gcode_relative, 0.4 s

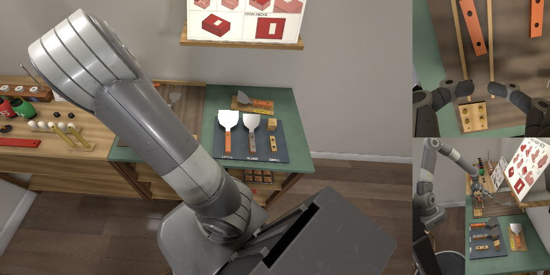R 555 -47 71, 9 -6 -99, 62 -77 10, 20, tips 0 -23 158, 30 124 157, 0 20 160, -30 125 157. Base. Head -40 56. Camera -5 111 771, 43 -36 -83, -64 -77 0

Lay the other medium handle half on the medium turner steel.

G91 G1 X50.4 Y53.0 Z-9.3 A-0.8 B1.0 C13.0 S20.1
